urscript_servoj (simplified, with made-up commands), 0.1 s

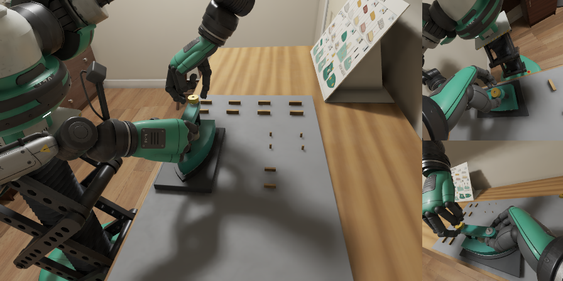R joints 95 72 -100 134 43 -24 109, 447 -46 121, 0 82 -58, 100 0 1, 13, tips 15 27 124, 15 64 125, 7 45 63, -10 43 56, -22 42 51. L joints 119 23 -111 78 145 -97 -113, 446 61 146, 1 1 -100, 95 30 1, 33, tips 15 -23 124, 24 -71 125, 6 -71 125, -10 -41 66, -22 -39 58. Torso joints 229. Base. Camera 615 -492 442, -19 78 -60, 98 18 -9
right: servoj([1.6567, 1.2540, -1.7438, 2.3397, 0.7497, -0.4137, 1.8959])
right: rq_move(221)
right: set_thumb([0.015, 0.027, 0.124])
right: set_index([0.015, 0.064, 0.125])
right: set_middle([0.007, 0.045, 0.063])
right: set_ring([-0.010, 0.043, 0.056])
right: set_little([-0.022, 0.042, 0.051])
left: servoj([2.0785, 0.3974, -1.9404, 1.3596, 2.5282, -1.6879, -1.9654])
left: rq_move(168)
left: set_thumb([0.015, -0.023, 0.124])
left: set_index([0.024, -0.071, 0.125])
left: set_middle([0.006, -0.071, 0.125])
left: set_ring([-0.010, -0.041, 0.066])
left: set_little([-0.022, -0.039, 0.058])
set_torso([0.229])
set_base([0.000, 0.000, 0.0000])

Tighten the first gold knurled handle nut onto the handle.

right: servoj([1.6692, 1.2573, -1.7427, 2.3446, 0.7663, -0.4183, 1.8876])
right: rq_move(255)
right: set_thumb([0.017, 0.046, 0.119])
right: set_index([0.018, 0.047, 0.119])
right: set_ring([-0.011, 0.042, 0.056])
right: set_little([-0.021, 0.042, 0.051])
left: servoj([2.0786, 0.5911, -1.8897, 1.5374, 2.5128, -1.4199, -1.5323])
left: rq_move(166)
left: set_ring([-0.010, -0.040, 0.066])
left: set_little([-0.022, -0.040, 0.059])
set_torso([0.226])
set_base([0.000, 0.000, 0.0001])
